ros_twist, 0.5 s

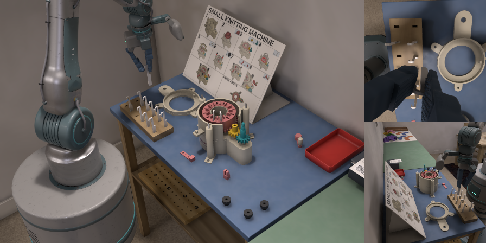R 435 197 203, 1 1 -100, 94 -35 1, 11. Base. Camera -309 -1098 1160, 43 64 -63, 79 -61 -8

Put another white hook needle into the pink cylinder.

twist: {linear: {x: 0.065, y: -0.257, z: 0.046}, angular: {x: 0.00, y: 0.00, z: -0.96}}
gripper: {position: 0.000}
cmd_vel: {linear: {x: 0.000, y: 0.000}, angular: {z: 0.000}}
